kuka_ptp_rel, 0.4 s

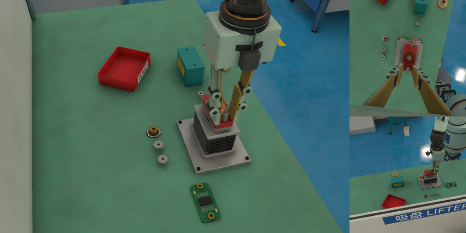R joints -41 34 120 0 25 -124, 515 423 161, 0 0 -100, -25 -97 0, 32. Torso joints 166. Base. Camera 102 818 732, 58 -36 -73, -50 -87 3

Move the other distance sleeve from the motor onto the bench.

PTP_REL {A1 0.01, A2 0.02, A3 -0.02, A4 0.00, A5 0.01, A6 -0.51}
GRIP(11.1)
